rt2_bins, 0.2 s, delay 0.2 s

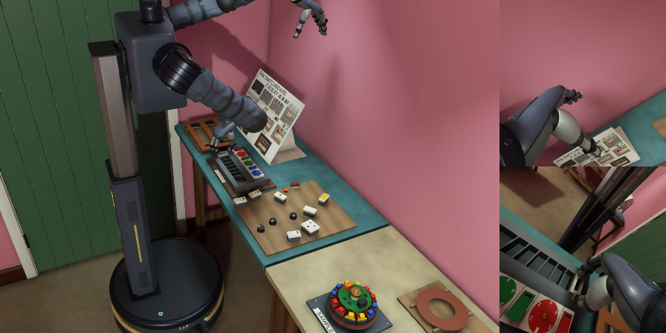R 309 54 863, -1 0 -100, -100 -2 1, 36, tips 15 20 124, 23 69 125, 7 72 125, -10 40 66, -21 39 60. L 606 -66 1372, 0 0 -100, -100 0 0, 96, tips 15 12 123, 21 -106 124, 4 -106 125, -13 -107 122, -28 -104 102. Base. Camera -242 -1384 1853, 35 74 -57, 91 -41 3

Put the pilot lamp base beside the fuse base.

0 132 113 141 127 126 114 105 128 130 128 129 119 129 128 120 128 128 128 128 128 128 128 128 128 128 128 128 128 0 128 128 128 128 128 128 128 128 128 128 128 128 128 128 128 128 128 128
